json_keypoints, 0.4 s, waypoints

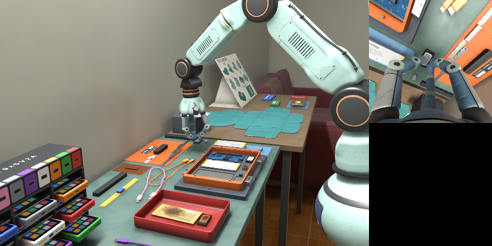R 478 -160 54, -7 0 -100, 100 0 -7, 7, tips 0 -22 147, 6 3 146, -5 3 147. Base. Camera 43 994 445, 37 -89 -26, -93 -37 -3
{"arm": {"points": [485.7, -159.9, 173.3, 464.3, -160.2, 54.4, 491.4, -160.2, 52.7], "thumb": [0.0, -22.2, 146.8], "index": [5.6, 2.9, 146.2], "middle": [-5.5, 2.9, 146.5]}, "base": [0.0, 0.0, 0.000]}

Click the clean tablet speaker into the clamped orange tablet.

{"arm": {"points": [449.2, -121.8, 213.2, 428.3, -121.1, 94.4, 453.1, -121.4, 92.7], "thumb": [0.0, -9.7, 141.4], "index": [-8.6, -4.9, 136.2], "middle": [10.4, -5.9, 136.3]}, "base": [0.3, 0.2, 0.000]}
